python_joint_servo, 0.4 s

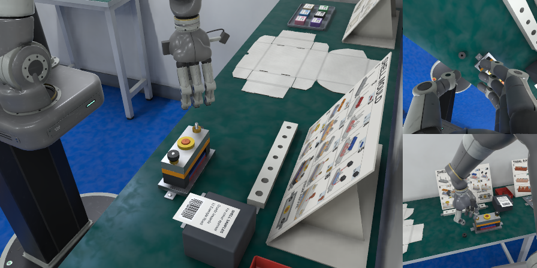R joints -86 12 -60 122 -8 60 51, 433 197 145, 5 -6 -100, 69 -72 8, 40, tips 0 -32 176, 30 30 178, 0 31 178, -30 30 178. Torso joints 667. Camera 870 -525 670, -40 68 -61, 88 47 -5
arm.servo_j([-1.507, 0.217, -1.055, 2.122, -0.140, 1.048, 0.897])
arm.gripper.move(0.040)
arm.move_thumb(0.000, -0.032, 0.176)
arm.move_index(0.030, 0.030, 0.178)
arm.move_middle(0.000, 0.031, 0.178)
arm.move_ring(-0.030, 0.030, 0.178)
torso.move(0.667)

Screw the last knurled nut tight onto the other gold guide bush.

arm.servo_j([-1.335, 0.237, -0.826, 2.182, -0.037, 0.864, 0.235])
arm.move_thumb(0.000, -0.033, 0.176)
arm.move_ring(-0.030, 0.030, 0.177)
